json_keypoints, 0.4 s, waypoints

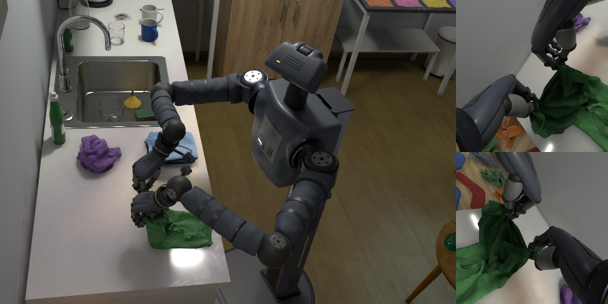R 530 -22 164, 0 0 -100, 96 28 0, 0, tips 12 53 118, 22 57 126, 2 59 126, -13 49 121, -28 51 110. L 572 90 165, 1 0 -100, -72 70 -1, 0, tips 16 -41 125, 22 -52 126, 4 -46 125, -13 -47 122, -27 -49 109. Base. Camera 917 1126 1434, -37 -65 -66, -91 41 11
{"right": {"points": [530.2, -21.5, 284.2, 520.4, -24.6, 164.2, 539.6, -19.0, 164.2], "thumb": [11.6, 52.7, 118.3], "index": [22.5, 57.1, 126.2], "middle": [1.8, 58.6, 126.2], "ring": [-12.6, 49.0, 121.5], "little": [-28.0, 51.0, 109.6]}, "left": {"points": [571.6, 90.9, 285.3, 565.1, 97.4, 165.2, 579.5, 83.5, 165.4], "thumb": [16.2, -40.7, 124.7], "index": [21.8, -52.3, 126.3], "middle": [3.5, -45.8, 124.7], "ring": [-12.6, -47.2, 121.9], "little": [-27.3, -48.8, 109.4]}, "base": [0.0, 0.0, 0.000]}

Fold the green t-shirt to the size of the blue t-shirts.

{"right": {"points": [575.4, -33.4, 263.8, 565.7, -36.4, 143.8, 585.4, -30.7, 143.8], "thumb": [20.8, 78.7, 101.2], "index": [19.1, 30.3, 112.9], "middle": [4.5, 43.0, 118.8], "ring": [-12.6, 48.9, 121.5]}, "left": {"points": [614.8, 80.7, 265.3, 608.8, 87.2, 145.2, 623.2, 73.3, 145.4], "thumb": [21.5, -84.5, 97.1], "index": [18.2, -24.3, 111.3], "middle": [5.7, -34.6, 117.7], "ring": [-12.5, -46.6, 121.1], "little": [-27.1, -49.1, 109.4]}}
